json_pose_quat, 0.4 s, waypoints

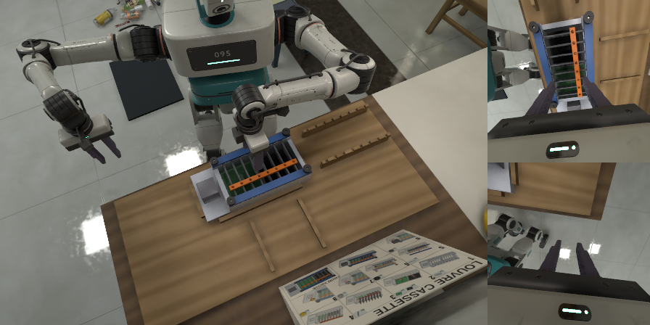R 361 -390 149, 0 0 -100, 29 -96 0, 39. L 432 51 170, 0 -1 -100, 96 29 0, 70. Base. Camera 869 39 1006, -45 -2 -89, 10 99 -7
{"right": {"position": [0.361, -0.390, 0.149], "rotation": [0.002, -0.989, -0.146, -0.001], "gripper": 0.039}, "left": {"position": [0.432, 0.051, 0.170], "rotation": [0.004, 0.597, 0.803, -0.003], "gripper": 0.070}, "base": [0.000, 0.000, 0.000]}

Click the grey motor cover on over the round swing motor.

{"right": {"position": [0.360, -0.390, 0.149], "rotation": [0.001, -0.989, -0.146, -0.001]}, "left": {"position": [0.384, 0.207, 0.186], "rotation": [-0.003, 0.597, 0.802, -0.003]}}
